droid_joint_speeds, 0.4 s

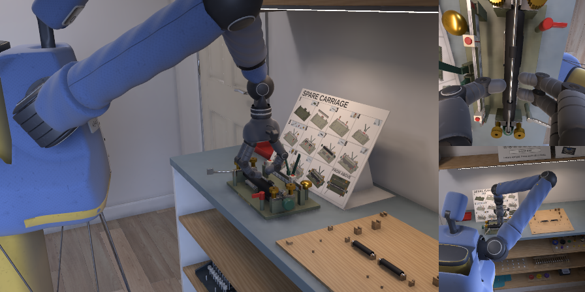R joints 124 33 -121 123 -65 17 -15, 634 -136 76, 0 0 -100, -98 -20 0, 18, tips 0 -21 158, 15 20 160, -15 20 160. Torso joints 587. Base. Camera 323 -1454 597, 13 94 -30, 99 -15 -5

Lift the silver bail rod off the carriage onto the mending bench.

[-0.02, -0.01, -0.02, 0.00, 0.02, -0.03, 0.00, 0.88, 0.000, 0.000, 0.000, 0.000, 0.000, 0.000, 0.000, 0.000, 0.000, -0.002, 0.000, 0.000, 0.000]
